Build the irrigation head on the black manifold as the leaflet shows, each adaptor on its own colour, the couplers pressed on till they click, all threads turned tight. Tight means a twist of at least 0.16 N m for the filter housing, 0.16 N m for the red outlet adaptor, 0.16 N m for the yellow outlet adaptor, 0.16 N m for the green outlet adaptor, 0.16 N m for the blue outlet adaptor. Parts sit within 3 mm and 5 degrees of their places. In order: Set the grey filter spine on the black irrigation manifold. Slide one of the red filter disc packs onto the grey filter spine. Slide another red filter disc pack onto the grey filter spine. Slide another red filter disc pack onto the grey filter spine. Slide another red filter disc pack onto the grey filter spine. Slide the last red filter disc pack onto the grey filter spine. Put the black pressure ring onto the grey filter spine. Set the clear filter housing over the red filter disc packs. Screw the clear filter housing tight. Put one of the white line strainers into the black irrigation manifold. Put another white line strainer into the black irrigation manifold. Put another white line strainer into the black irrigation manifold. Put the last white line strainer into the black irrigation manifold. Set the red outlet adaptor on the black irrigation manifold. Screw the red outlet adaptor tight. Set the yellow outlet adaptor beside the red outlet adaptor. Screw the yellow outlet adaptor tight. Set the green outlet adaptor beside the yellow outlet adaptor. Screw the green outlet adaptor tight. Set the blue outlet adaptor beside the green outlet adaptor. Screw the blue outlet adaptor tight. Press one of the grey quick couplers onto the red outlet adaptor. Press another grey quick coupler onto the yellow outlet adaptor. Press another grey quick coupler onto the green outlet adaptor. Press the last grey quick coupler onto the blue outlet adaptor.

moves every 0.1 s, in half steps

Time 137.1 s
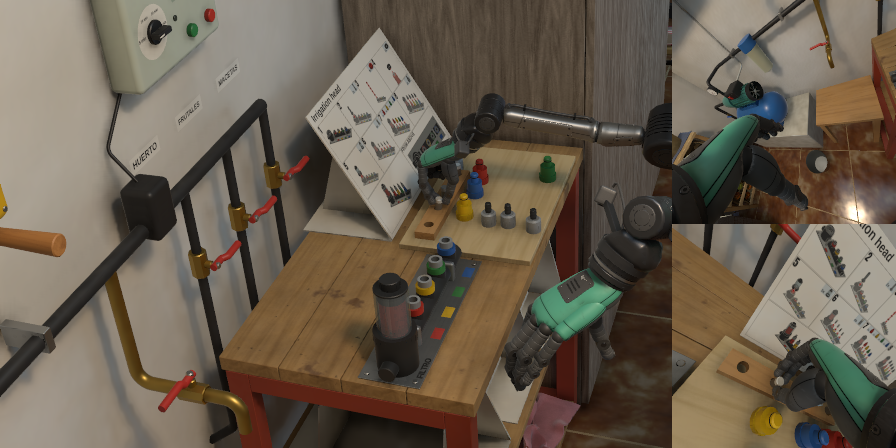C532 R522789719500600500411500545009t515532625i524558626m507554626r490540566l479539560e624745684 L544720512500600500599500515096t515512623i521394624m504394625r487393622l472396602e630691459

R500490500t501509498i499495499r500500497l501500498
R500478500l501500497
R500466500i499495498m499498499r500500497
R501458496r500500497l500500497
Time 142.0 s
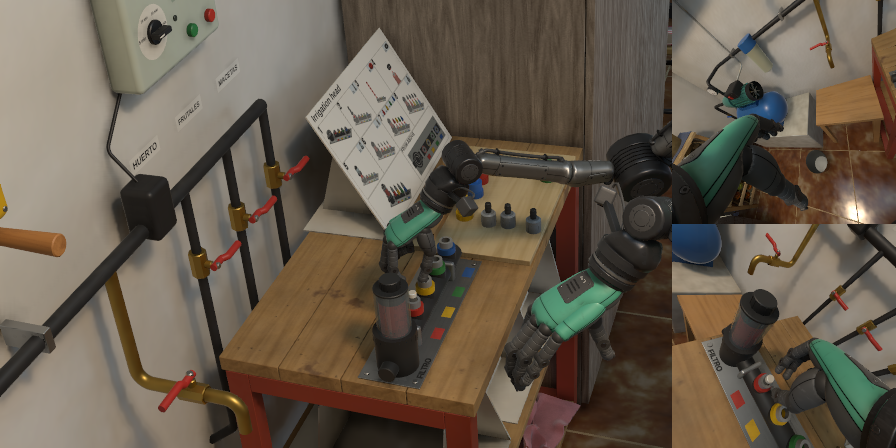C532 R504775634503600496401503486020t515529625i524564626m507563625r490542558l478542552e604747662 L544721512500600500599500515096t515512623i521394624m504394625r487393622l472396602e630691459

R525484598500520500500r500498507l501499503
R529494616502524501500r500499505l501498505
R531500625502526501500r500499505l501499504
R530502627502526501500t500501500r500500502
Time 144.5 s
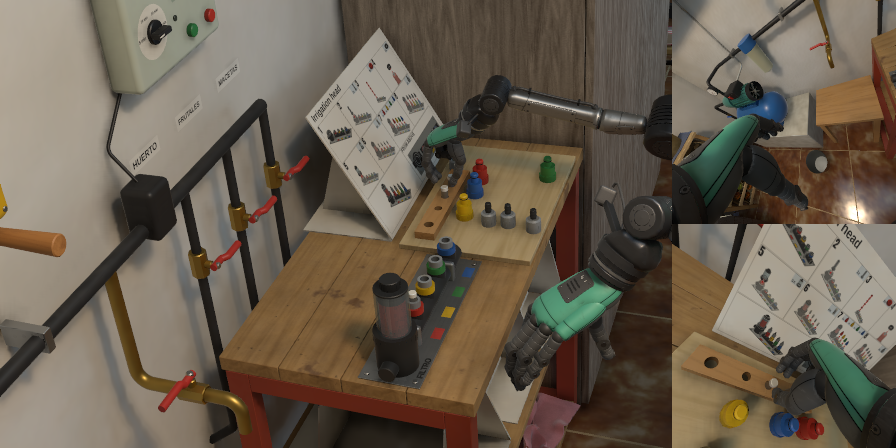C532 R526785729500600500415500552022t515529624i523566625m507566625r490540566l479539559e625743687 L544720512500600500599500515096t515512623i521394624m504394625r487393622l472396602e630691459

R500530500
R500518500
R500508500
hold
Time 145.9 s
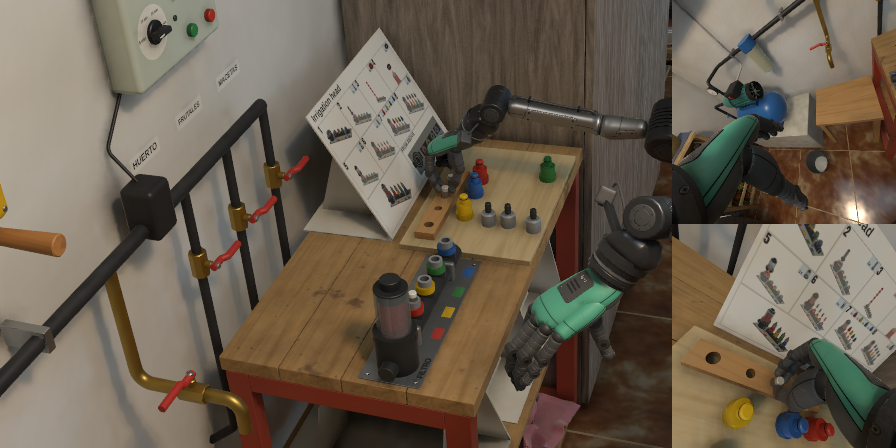C532 R526789729500600500415500552009t515533624i524558626m507556626r490540566l479539559e625744686 L544720512500600500599500515096t515512623i521394624m504394625r487393622l472396602e630691459

R500490500t500503499i500499499m499498498
R500480500t501509497i499498498m499496497r500500497l500500498
R502466501t501508498i499499499m500497498l501500497
R501458498t501506499m500498500r500500497
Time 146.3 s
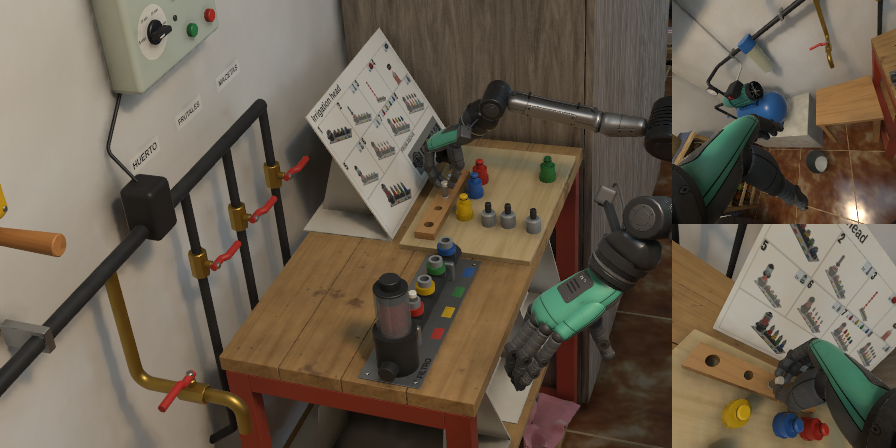C532 R526785729500600500415500552007t515534624i523558625m506555625r490540563l479539558e626743687 L544720512500600500599500515096t515512623i521394624m504394625r487393622l472396602e630691459

R498454487500498500500t500504499i500497500r500500497l501501498
R495456471500494500500i500496499r500500497l500500498
R489464441500488500500m500497499l500500498
R483472414501482498500t500506499i499496499r500501498l500501498
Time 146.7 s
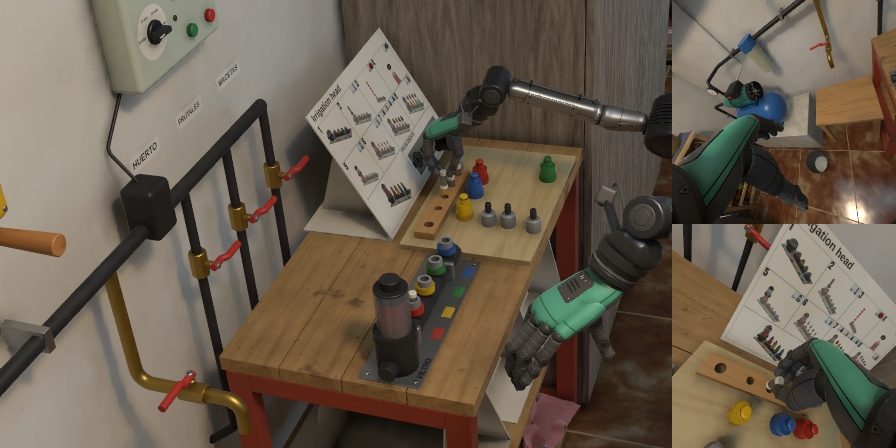C532 R525776723499600500413499549007t515534624i524558625m506555625r490540560l479539555e626743687 L544720512500600500599500515096t515512623i521394624m504394625r487393622l472396602e630691459

R480480393499478497500
R478482386498476499500t500507498m500497498r500501498l500501498
R478486382500474500500t500508497i499496498m500496498l500501498
R478486382500474500500i499495498r499501498
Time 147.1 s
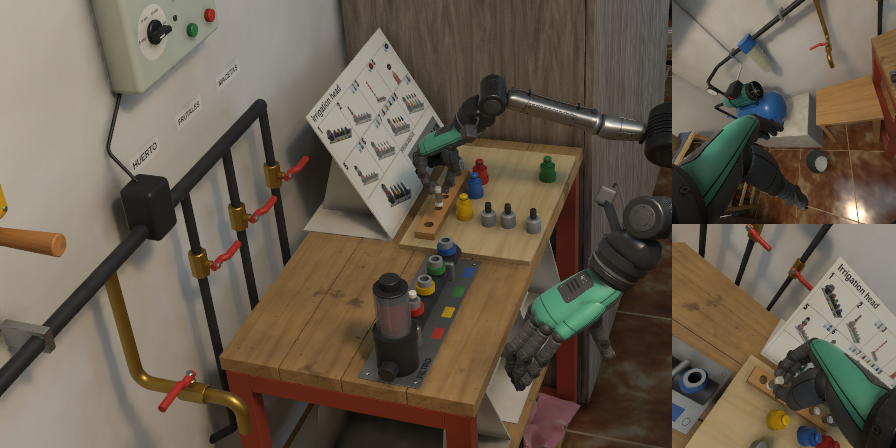C532 R520772700500600501406500534007t515534624i524558625m506554625r490541558l479541553e624745684 L544720512500600500599500515096t515512623i521394624m504394625r487393622l472396602e630691459

R478486382500474500500
R477486384498476499500r500501498
R478486382498476499500
R478486382500474500500
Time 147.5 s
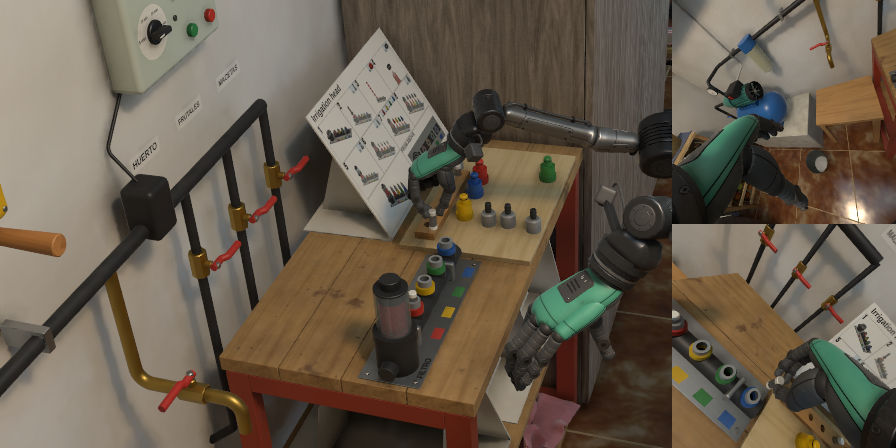C532 R516770679500600500402500519007t515534624i524558625m506554625r490542557l478541552e619747678 L544720512500600500599500515096t515512623i521394624m504394625r487393622l472396602e630691459

R477488384500474500500
R478490388499476502500
R481496402497480501500
R487504421498484499500
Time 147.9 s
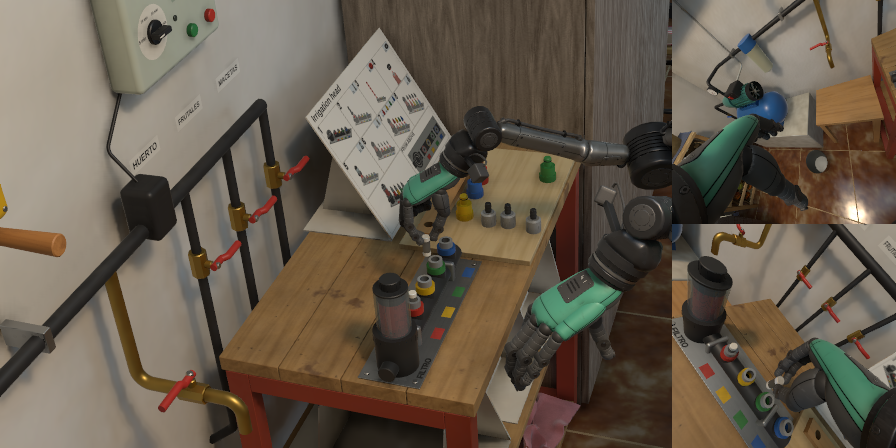C532 R511768653500600500400500500006t515534624i524558625m506554625r490542556l478541552e612748671 L544720512500600500599500515096t515512623i521394624m504394625r487393622l472396602e630691459

R491514452500490500500
R495520477
R498516493
hold
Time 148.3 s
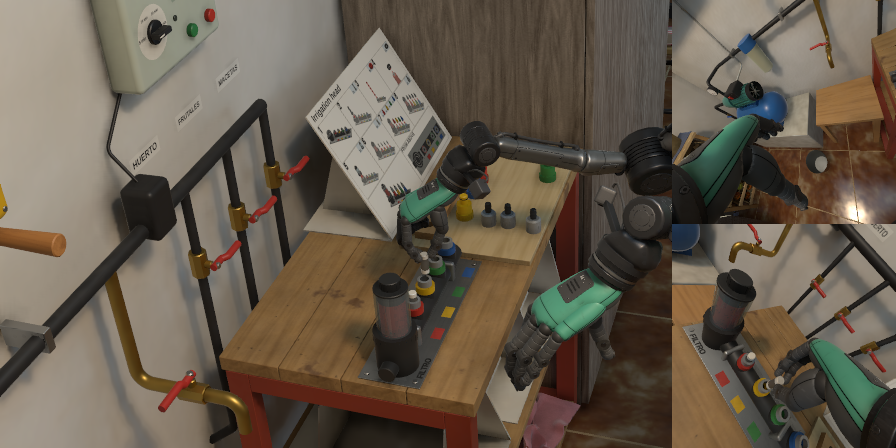C532 R510771646500600500400500495006t515534624i524558625m506554625r490542556l478541552e611748669 L544720512500600500599500515096t515512623i521394624m504394625r487393622l472396602e630691459

hold
hold
R498506499
R496514499
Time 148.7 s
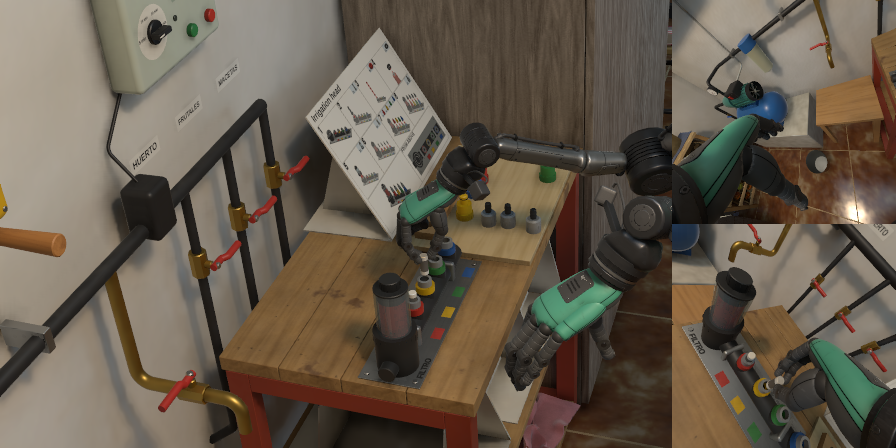C532 R510772646500600500400500495006t515534624i524558625m506554625r490542556l478541552e611748669 L544720512500600500599500515096t515512623i521394624m504394625r487393622l472396602e630691459

R496518499
R500516500
R500520500
R500524500
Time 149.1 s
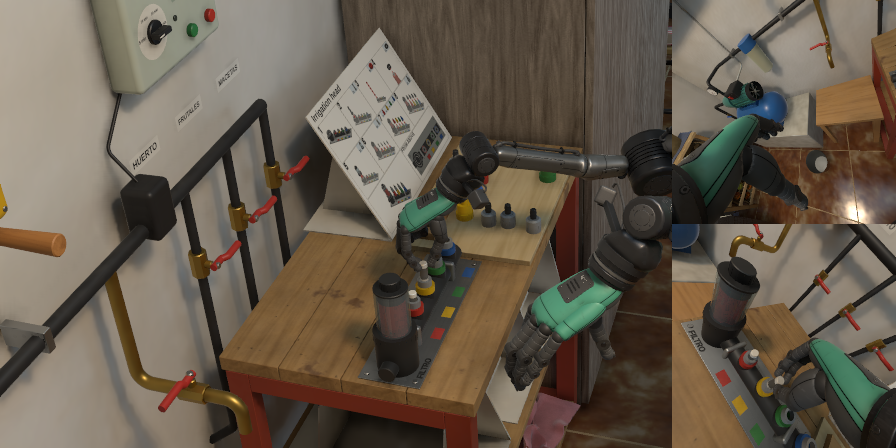C532 R509776646500600500400500495006t515534624i524558625m506554625r490542556l478541552e612749668 L544720512500600500599500515096t515512623i521394624m504394625r487393622l472396602e630691459

R500524500
R500520500
R500512500
hold
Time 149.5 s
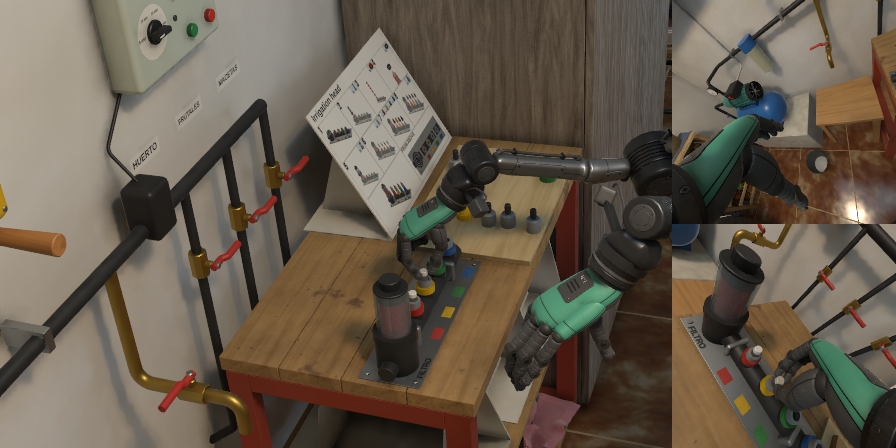C532 R509780646500600500400500495006t515534624i524558625m506554625r490542556l478541552e613750668 L544720512500600500599500515096t515512623i521394624m504394625r487393622l472396602e630691459

hold
hold
R500498500t500504499i500498499m500499499
R500496500t500499500i500499500m500499500
Ri500501500m500501500
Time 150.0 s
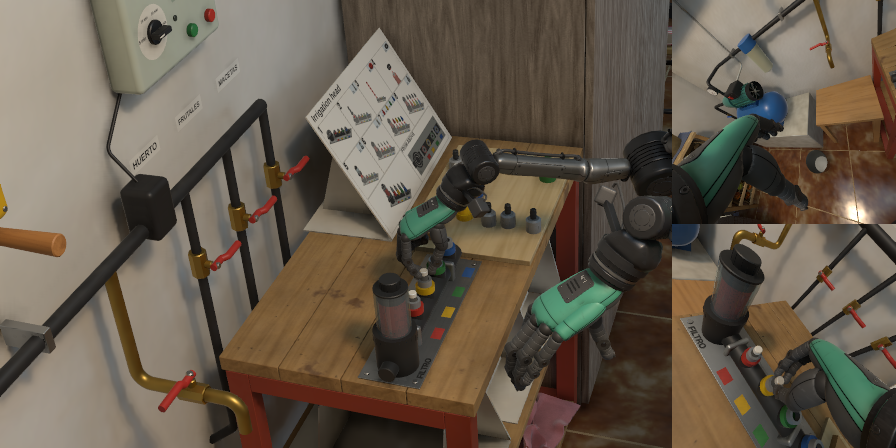C532 R509780646500600500400500495008t515533624i524558625m506555625r490542556l478541552e613750668 L544720512500600500599500515096t515512623i521394624m504394625r487393622l472396602e630691459

R500496500t500498500i500502500m500502500
R501486503t500498500i500503500m500503500
R504472508t500498500i500503500m500503500
R508466532500504500500t500496500i500505500m500509500r500500503l500499502
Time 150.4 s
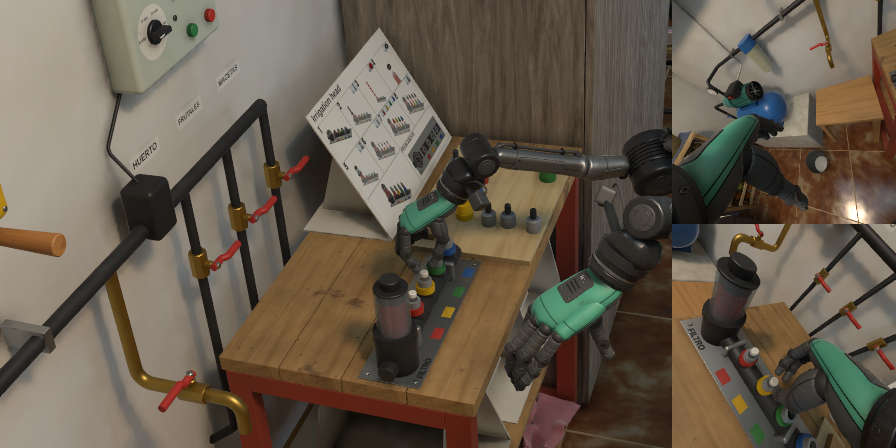C532 R510776647500600500400500495014t515531624i524561625m506558625r490542556l478541552e612749668 L544720512500600500599500515096t515512623i521394624m504394625r487393622l472396602e630691459

R514470562500512500500t500498500r500499504l501497503
R523484593498518499500i500503500r500497505l500498505
R526494613498522499500r500499505
R527500622500526500500t500499500r500499504l500500503
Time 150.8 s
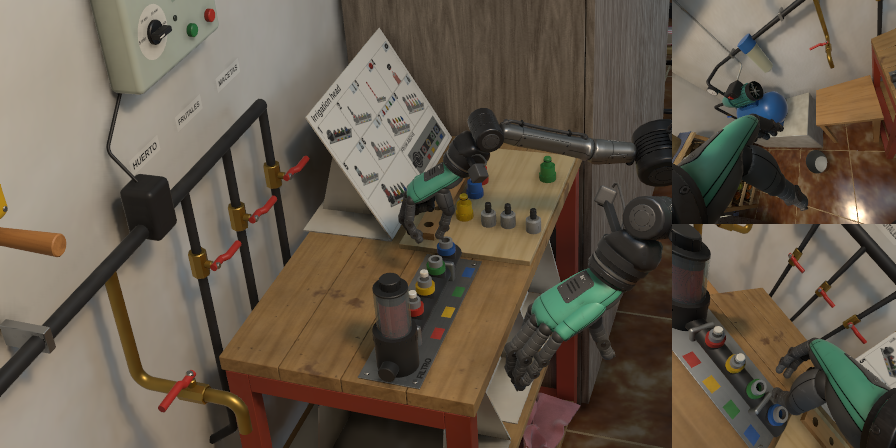C532 R514773667500600500400500509021t515529624i524565625m507565625r490540562l478539557e617748675 L544720512500600500599500515096t515512623i521394624m504394625r487393622l472396602e630691459

R527502622500526500500r500501503
R527504622500526500500r500500502l501500502
R527504622501526498500r500500502
R529506622501526498500l500500502
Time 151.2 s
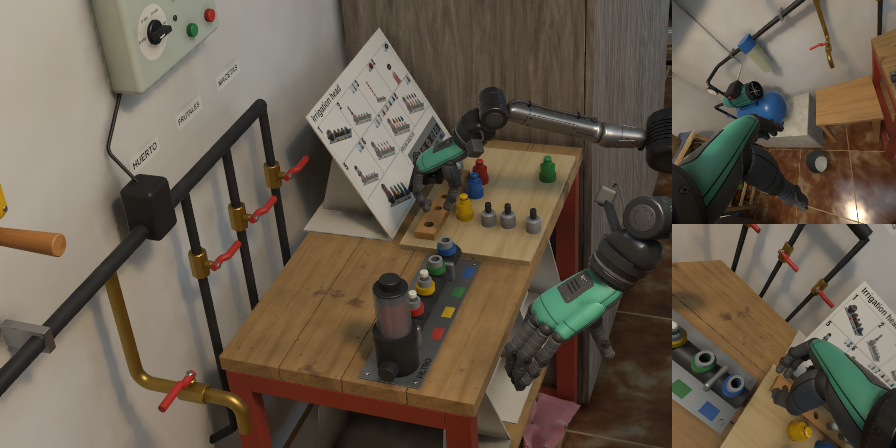C532 R519774689500600500403500525022t515528624i524565625m507565625r490540565l479539559e624747682 L544720512500600500599500515096t515512623i521394624m504394625r487393622l472396602e630691459

R529506622500526500500l500500501
R527504622500526500500
R527504624500526500500
R527506622500526500500
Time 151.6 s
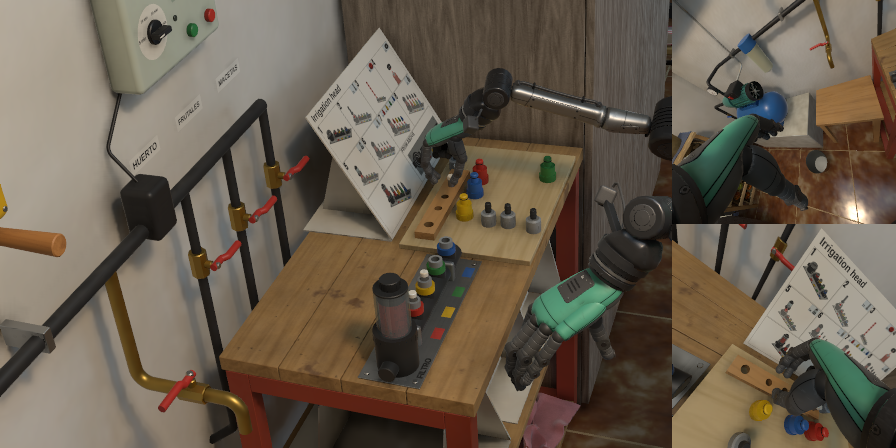C532 R526775717500600499410500544022t515528624i524565625m507565625r490540566l479539560e627744687 L544720512500600500599500515096t515512623i521394624m504394625r487393622l472396602e630691459

R527506617502526501500
R524508602503522499500
R518512581503518499500
R512518551500510500500
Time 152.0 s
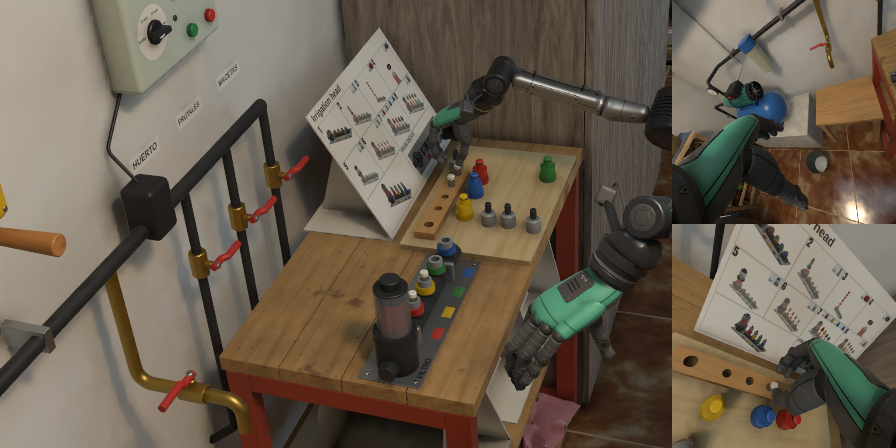C532 R530777737501600499418501557022t515528624i524565625m507565625r490540566l479539560e627740691 L544720512500600500599500515096t515512623i521394624m504394625r487393622l472396602e630691459

R507518528502506501500
R503512510
hold
R500500500500500500500
R500500500
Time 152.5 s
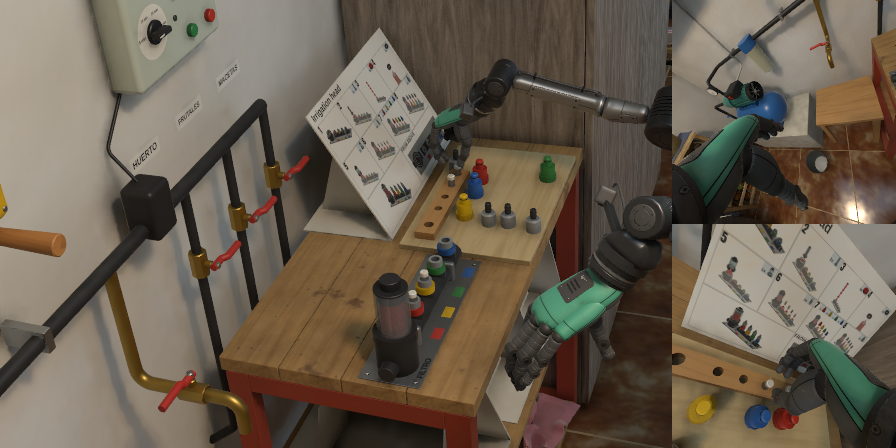C532 R531779739500600500419500558022t515528624i524565625m507565625r490540566l479539560e627740691 L544720512500600500599500515096t515512623i521394624m504394625r487393622l472396602e630691459

hold
R500502500
R497512501
R497524501
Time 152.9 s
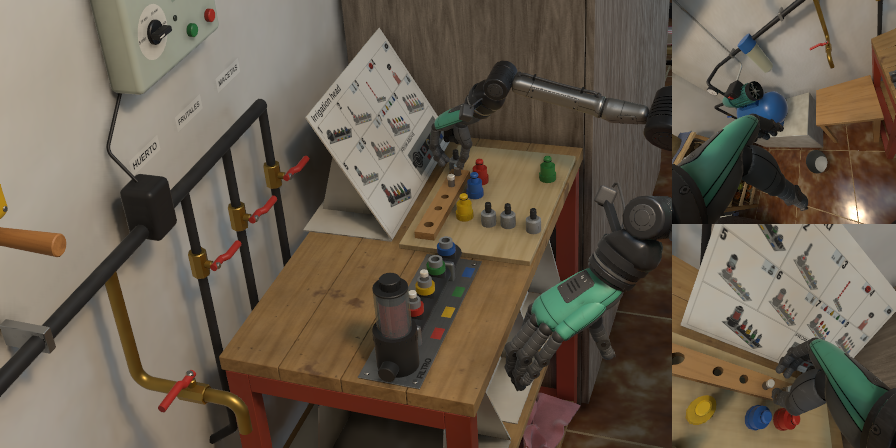C532 R531780739500600500419500558022t515528624i524565625m507565625r490540566l479539560e627740691 L544720512500600500599500515096t515512623i521394624m504394625r487393622l472396602e630691459

R497534501
R499536502
R500530500
R500518500
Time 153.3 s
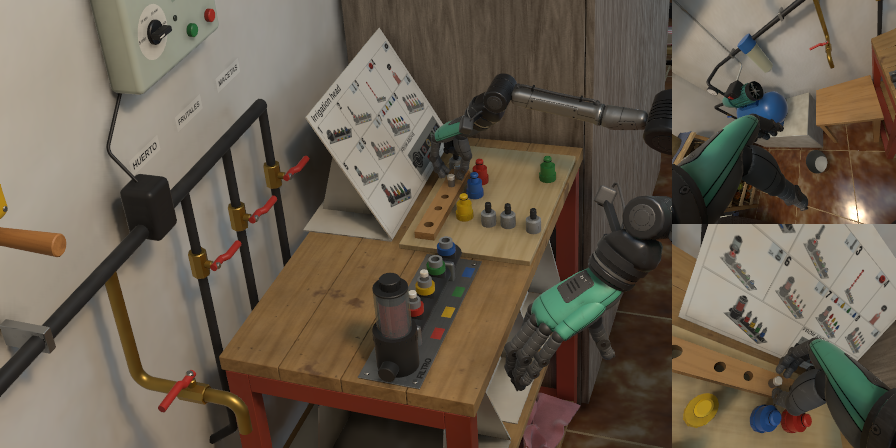C532 R531788739500600500419500558022t515528624i524565625m507565625r490540566l479539560e626742689 L544720512500600500599500515096t515512623i521394624m504394625r487393622l472396602e630691459

R500508500
hold
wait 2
R500500500t500504500i500496500m500495500
R500502500
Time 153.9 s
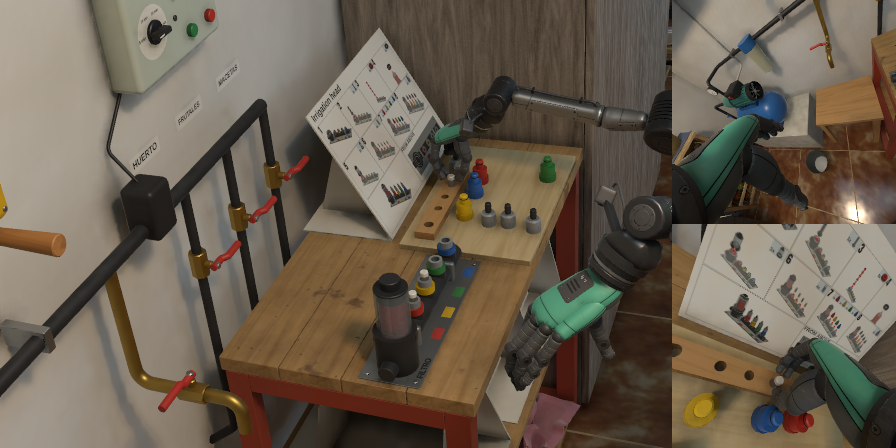C532 R531788739500600500419500558021t515529624i524564625m507565625r490540566l479539560e626742689 L544720512500600500599500515096t515512623i521394624m504394625r487393622l472396602e630691459

Ri500496500m500495500
Rt500503500i500495500m500495500
Rt500503500m500495500
Ri500495500m500495500
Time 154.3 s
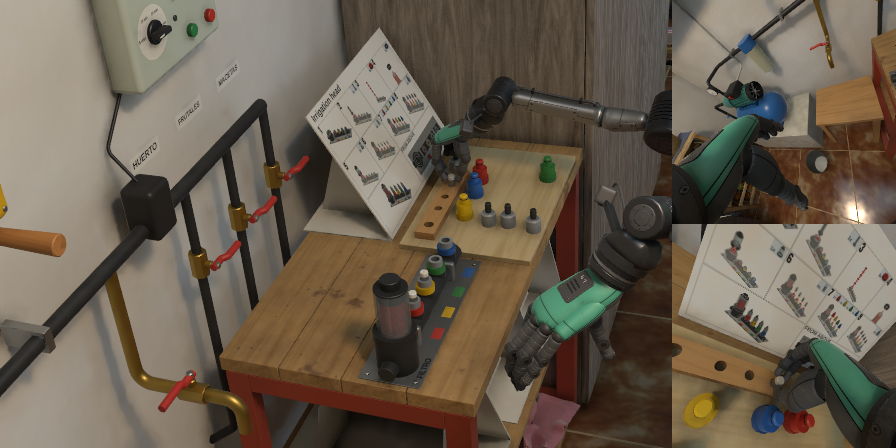C532 R531789739500600500419500558010t515533624i524559625m507558625r490540566l479539560e626742689 L544720512500600500599500515096t515512623i521394624m504394625r487393622l472396602e630691459

Rt500499500i499500500m500495500
R500498500m500495500
R501490498t500503499i499498499m500499499
R501478498t501508498i500495499m500499498r500500498l500500498
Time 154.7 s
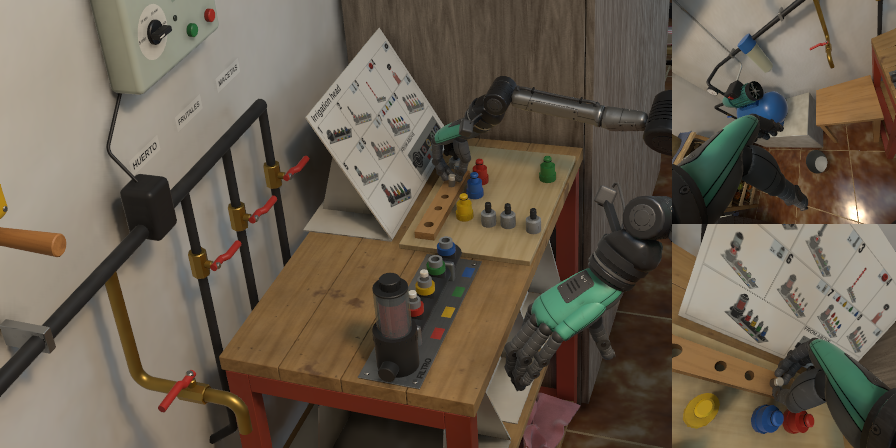C532 R531788739500600500419500558009t515531624i523558625m507554626r490540566l479539560e626742689 L544720512500600500599500515096t515512623i521394624m504394625r487393622l472396602e630691459

R500466500t500506499i500496499m500500499r500500497
R501458498l501500497
R500456489500498500500t501505499r500500497
R497458473500494500500t501506499m499498499r500500497l501501498
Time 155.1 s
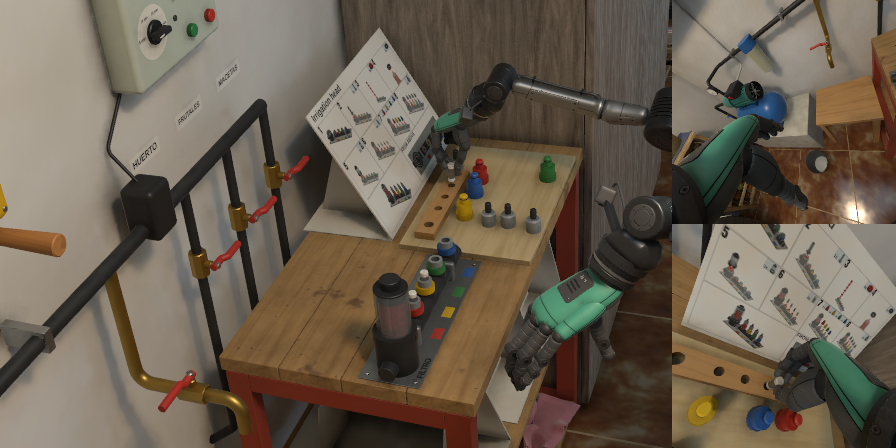C532 R531781739500600500419500558007t514533624i524557625m507555625r491540563l479539557e627741690 L544720512500600500599500515096t515512623i521394624m504394625r487393622l472396602e630691459

R490464444500488500500i499496499l500501498
R485470416500482500500i499495499r499501498
R482480399500480500500t502507498i499494498m500498499r499501498l500501498
R481484392498478499500t502508498r500501498l500501498
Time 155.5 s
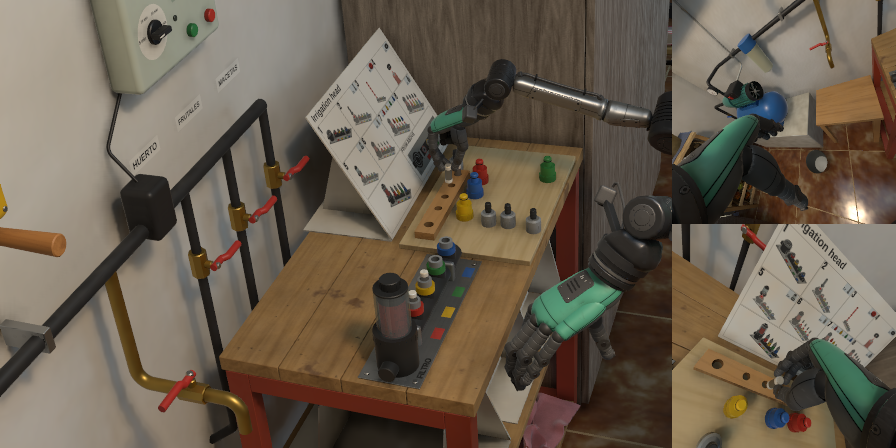C532 R528774723500600501413499549006t514534624i524557626m506554625r490541560l479540554e628743689 L544720512500600500599500515096t515512623i521394624m504394625r487393622l472396602e630691459

R480486387498476499500r500501498l500501498
R480486387500476500500i498494498m500498499r500501498l500501498
R480486387500476500500r500501498
R479486389500476500500
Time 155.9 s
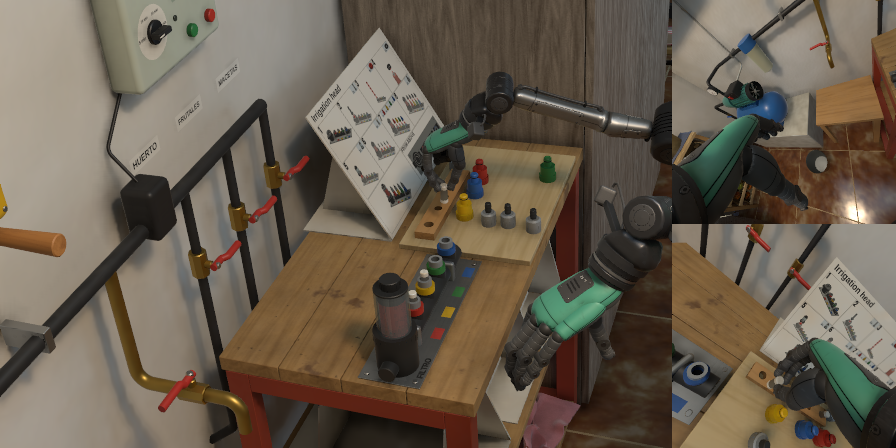C532 R523771700500600501406500534006t515535624i524557626m506554625r490542557l478542552e627745685 L544720512500600500599500515096t515512623i521394624m504394625r487393622l472396602e630691459

R479486389498476499500
R480486387498476499500
R480486387500476500500i499493498m500498500r499501499l500500499
R481490392500478500500
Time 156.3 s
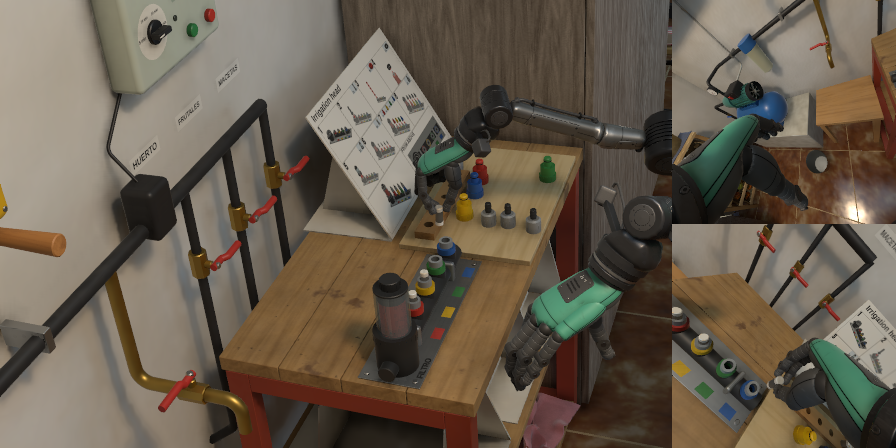C532 R519769677500600500401500517006t515535624i524557626m506554625r490542557l478542551e622747680 L544720512500600500599500515096t515512623i521394624m504394625r487393622l472396602e630691459

R484498407500480500500
R488506426498484499500
R492514455498490499500
R495520479
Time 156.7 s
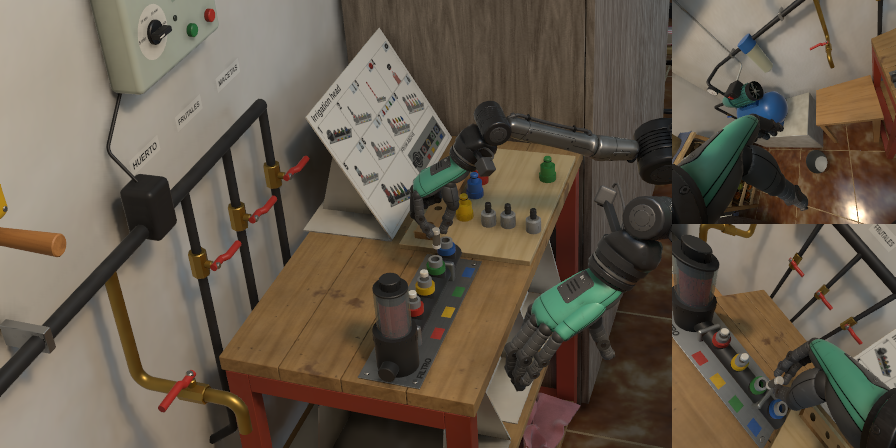C532 R516770661501600500400501506006t515534624i524557626m506554625r490543556l478542551e618748676 L544721512500600500599500515096t515512623i521394624m504394625r487393622l472396602e630691459

R498514495
R501506498
hold
hold
